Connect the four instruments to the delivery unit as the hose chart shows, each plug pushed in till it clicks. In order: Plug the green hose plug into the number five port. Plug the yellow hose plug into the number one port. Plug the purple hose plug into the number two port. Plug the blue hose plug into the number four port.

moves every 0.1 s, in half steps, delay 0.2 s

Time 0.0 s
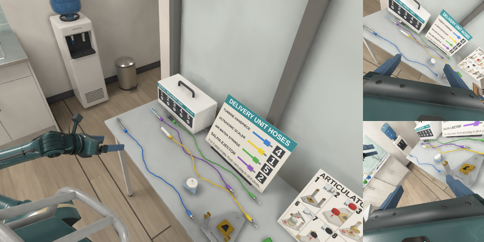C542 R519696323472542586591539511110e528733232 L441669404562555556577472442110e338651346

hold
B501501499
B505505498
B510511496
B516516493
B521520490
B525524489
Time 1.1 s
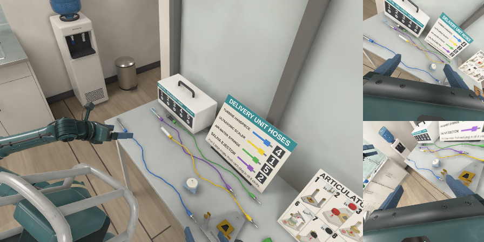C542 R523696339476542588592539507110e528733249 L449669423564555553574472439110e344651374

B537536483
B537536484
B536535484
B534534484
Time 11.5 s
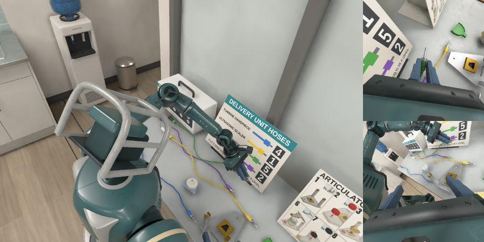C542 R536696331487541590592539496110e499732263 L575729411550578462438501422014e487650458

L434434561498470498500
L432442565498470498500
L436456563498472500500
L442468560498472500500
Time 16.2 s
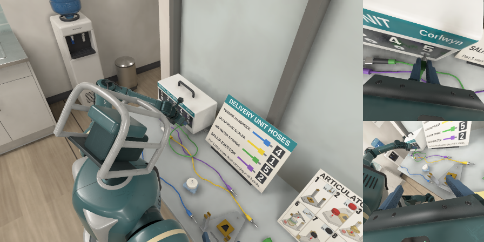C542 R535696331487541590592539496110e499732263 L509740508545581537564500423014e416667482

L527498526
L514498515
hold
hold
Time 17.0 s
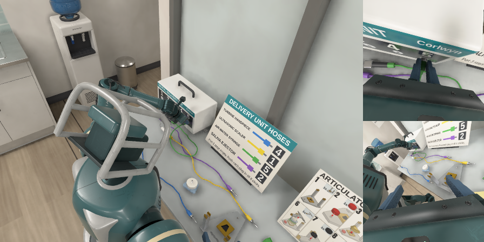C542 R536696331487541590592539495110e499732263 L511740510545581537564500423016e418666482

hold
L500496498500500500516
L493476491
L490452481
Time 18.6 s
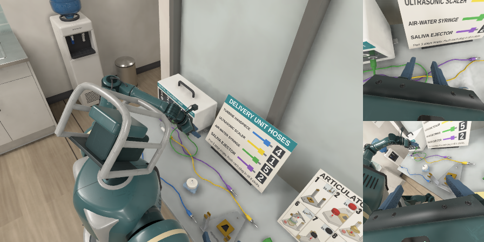C542 R536696331487542590592539495110e499732263 L528724466559580511519500402040e427661483

L556506398500538500500e584488494
L556504400500538500500e583490490
L556504400500538500500e589492483
L554506400500538500500e586494479
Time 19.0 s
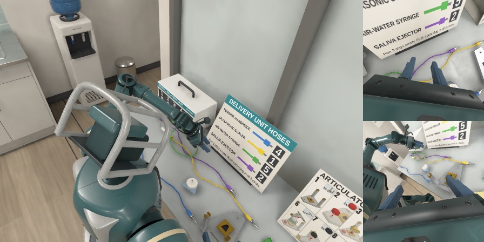C542 R536696331487541590592539495110e499732262 L540725444560580494490501401040e445659482

L551508405500538500500e584498474
L546506413500536500500e574498473
L539506426500536500500e562502474
L534508434500536500500e554506475
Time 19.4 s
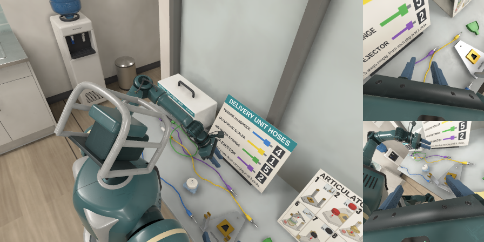C542 R536696331487542590592539495110e499732263 L550726426556580480466500406040e460658478

L536512434500534500500e557516470
L541516428500532500500e561522466
L548522419500530500500e570530455
L554528412500530498500e575536444
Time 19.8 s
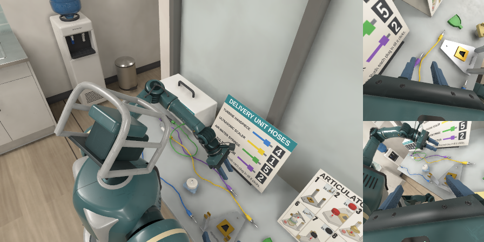C542 R536696331487542590592539495110e499732263 L558728410549580465442500418040e473659472

L552534412502530498500e572546439
L548534421502530500500
L536530442500524500500
L524520461500516498500
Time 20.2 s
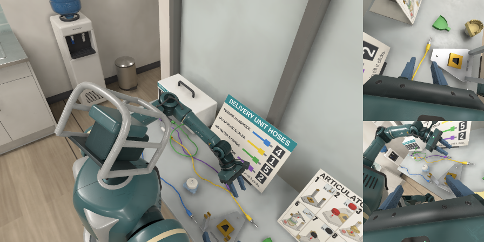C542 R536696331487542590592539495110e499732262 L569735391540580455425500434040e488667460

L512510483500508498500
hold
hold
hold
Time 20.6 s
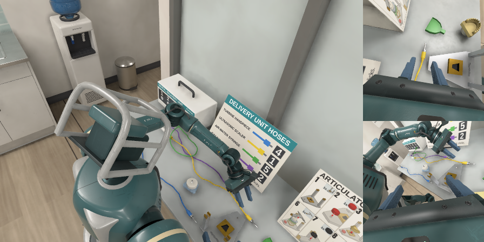C542 R536696331487541590592539495110e499732263 L574738384535580451418500442040e495675452

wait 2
L507514489502500500485
L516528478
L518534476
L514530483
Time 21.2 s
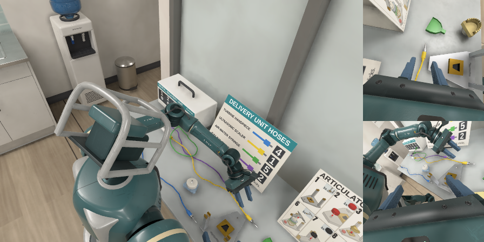C542 R536696331487542590592539495110e499732263 L575740383535580451418500442033e497677449

L511528487
L509524489
L507522489
L507522489
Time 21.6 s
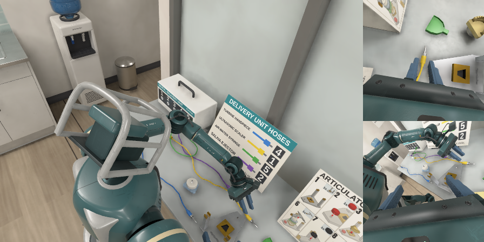C542 R536696331487541590592539495110e499732263 L578747379535580451419500442025e499681444

L507524491
L507524491
L507522491
L505520491
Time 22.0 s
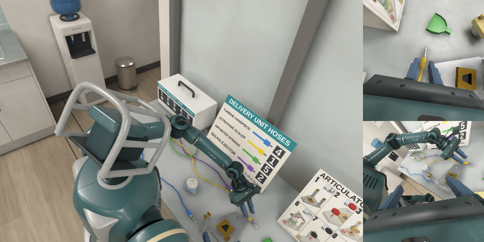C542 R536696331487541590592539495110e499732263 L579752377535580451419500442025e500685441

L503512494
hold
hold
L500500500500500500475
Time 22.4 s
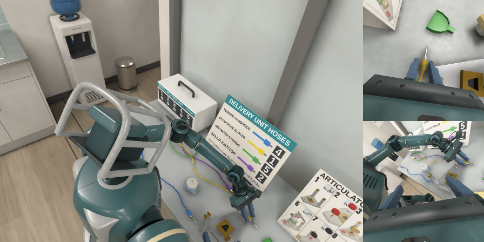C542 R536696331487541590592539495110e499732263 L580756375535580451419500442025e501687439

hold
hold
hold
hold
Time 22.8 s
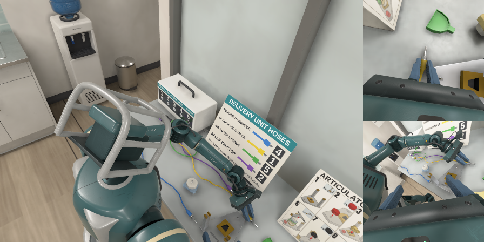C542 R536696331487541590592539495110e499732263 L580756375535580451419500442014e501687439

hold
L496476504
L493450511500498500500
L483430528500490498500
L472420543498484498500
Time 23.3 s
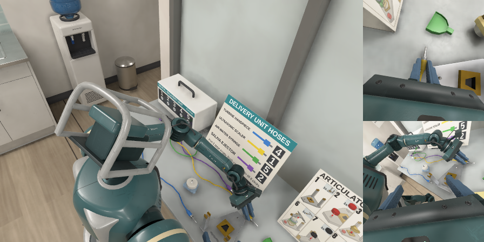C542 R536696331487541590592539495110e499732263 L579750377535580452419500441014e500683441

L467414552496482498500e464420564
Re500500500 L463414554498482500500
L460416558498480500500
L456420563498480500500
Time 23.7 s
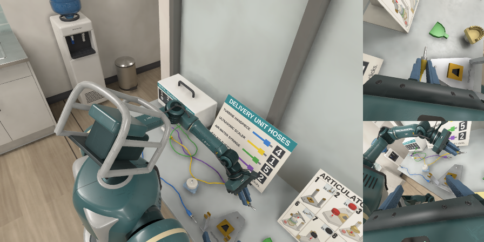C542 R536696331487541590592539496110e499732263 L573732387543579456427501431014e493666455

L454424567498482498500
L453430571498484498500
L449440573496484500500e420460548
L445448578498482500500e416470544
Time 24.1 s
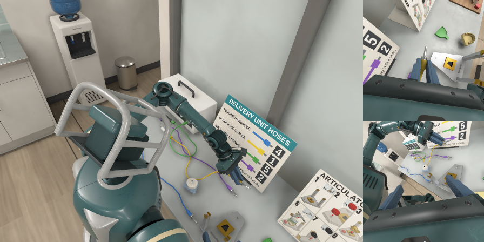C542 R536696331487541590592539496110e499732263 L563715401550577462438501422014e478654467

L442456582498480500500e408478543
L440464584498476500500
L436476589500472500500
L435484591500468500500
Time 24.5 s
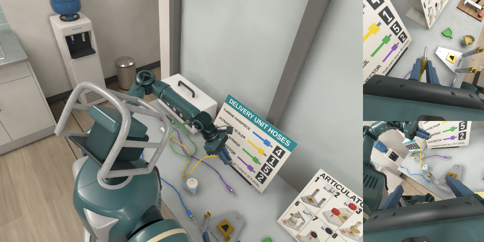C542 R536696331487541590592539496110e499732263 L552706416555577467449500414014e464650474

L433492593500470500500
L433498593500472502500e399516514
L433504593500474502500e398522508
L435508591500476500500e402530502
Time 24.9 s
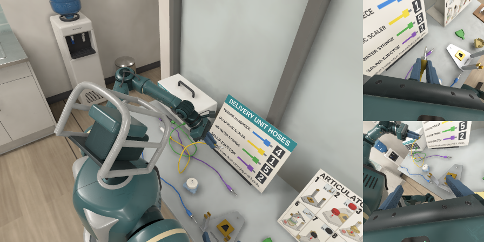C542 R536696331487541590592539496110e499732263 L538703436561576480469500405014e442650481

L433510593500478500500
L433508591500478502500
L431508591500476502500
L433508591500476500500
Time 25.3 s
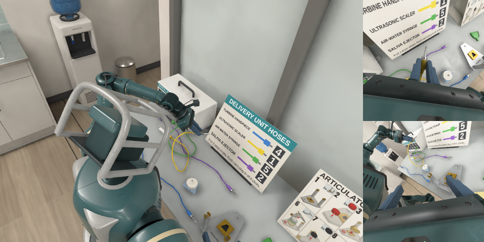C542 R536696331487541590592539496110e499732263 L524705456564576491486500401014e420657482

L433508591500476500500
L433508591500478502500
L433508591502478502500
L431508591502476500500
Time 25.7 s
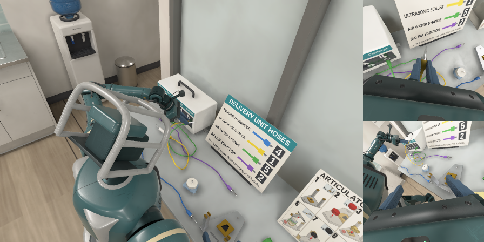C542 R536696331487541590592539495110e499732263 L507706478564577504506500400014e398669475

L431508591500476500500
L431508591500476500500e465534471
L433508591500478500500
L433508591500476500500
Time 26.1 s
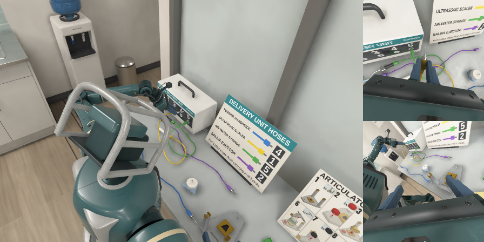C542 R536696331487541590592539495110e499732263 L492708498562577515523500403014e387676469

L431510591500474502500
L433512591502470502500e484512485
L440518584502466500500e491510491
L445524578500466500500e495508494
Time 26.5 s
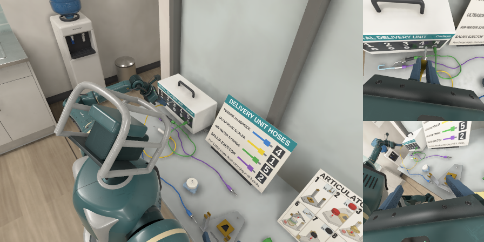C542 R536696331487541590592539495110e499732263 L477710518558577527542500409014e383680465

L448532580500476502500
L448544582500488502500
L452558581498494504500
L458566579498494504500
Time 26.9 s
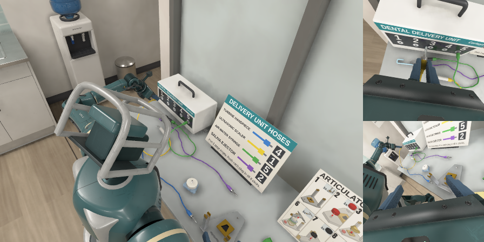C542 R536696331487541590592539495110e499732263 L466718535552577536557500418014e383680465

L467572570498494504500
L476572561498496504500
L484560546500496504500
L491542529500496504500
